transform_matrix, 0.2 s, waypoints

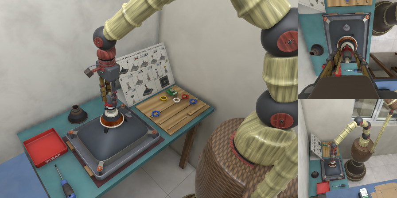R 614 151 261, 0 0 -100, -99 17 0, 44. Base. Camera 81 609 834, 45 -63 -63, -79 -61 5
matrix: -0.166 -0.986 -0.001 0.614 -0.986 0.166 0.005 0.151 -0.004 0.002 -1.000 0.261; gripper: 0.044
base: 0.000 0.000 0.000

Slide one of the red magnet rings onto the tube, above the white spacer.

matrix: -0.167 -0.986 0.005 0.614 -0.986 0.167 0.005 0.152 -0.005 -0.004 -1.000 0.250; gripper: 0.035
